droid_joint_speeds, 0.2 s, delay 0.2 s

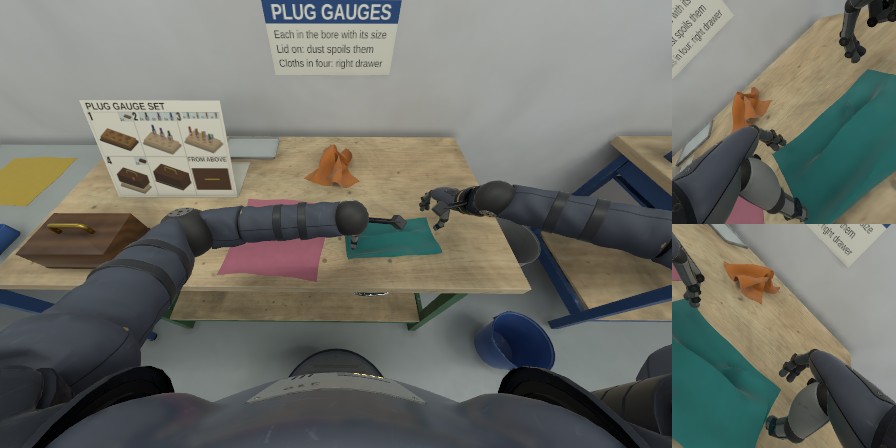R joints 80 67 -104 111 46 -42 53, 531 -283 962, 2 0 -100, 97 22 2, 57, tips 15 11 124, 24 83 125, 7 83 125, -10 40 66, -21 39 59. L joints 61 13 -87 101 26 -86 82, 493 -54 944, 0 0 -100, -100 9 0, 87, tips 15 3 125, 24 -99 126, 6 -99 126, -10 -40 65, -22 -39 59. Torso joints 792. Base. Head 0 54. Camera 123 0 1494, 58 0 -81, 0 -100 0

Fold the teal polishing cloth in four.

[0.17, 0.04, -0.15, -0.16, 0.91, 0.31, -1.32, 0.51, -0.001, 0.019, 0.000, 0.000, -0.006, 0.000, 0.000, -0.008, 0.000, 0.000, 0.000, 0.000, 0.000, 0.000, 0.000, 0.00, -0.06, 0.01, -0.04, 0.00, -0.02, 0.00, 0.14, 0.000, 0.002, -0.004, 0.000, 0.007, -0.004, 0.000, 0.005, 0.000, 0.000, 0.000, 0.000, 0.000, 0.000, 0.005, 0.000, 0.000, 0.000, 0.00, 0.00, 0.00]
